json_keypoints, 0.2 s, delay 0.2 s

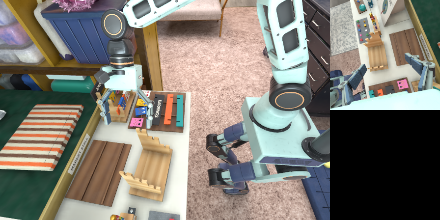R 545 142 220, 2 46 -89, 100 -5 0, 126. Base. Camera 368 424 642, 12 -63 -77, -99 -10 -7
{"arm": {"points": [542.6, 87.0, 326.7, 472.1, 145.6, 220.2, 618.1, 138.6, 220.0]}, "base": [0.0, 0.0, 0.000]}

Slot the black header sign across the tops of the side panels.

{"arm": {"points": [542.1, 86.4, 327.0, 471.6, 145.1, 220.6, 617.6, 138.1, 220.4]}, "base": [-11.2, -68.4, -0.002]}
